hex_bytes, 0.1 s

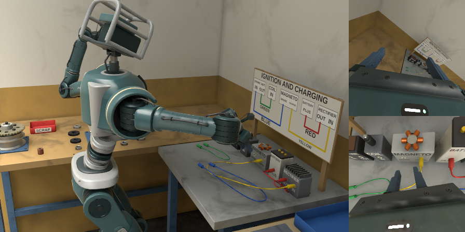R 331 635 1381, 50 79 35, 57 0 -82, 34. L -229 269 1758, 92 29 28, 38 -41 -83, 110. Base. Camera 732, 1 34 94, 100 -3 0

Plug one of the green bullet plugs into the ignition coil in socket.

8237577E08B5801712B1B800800800800800800000800800800
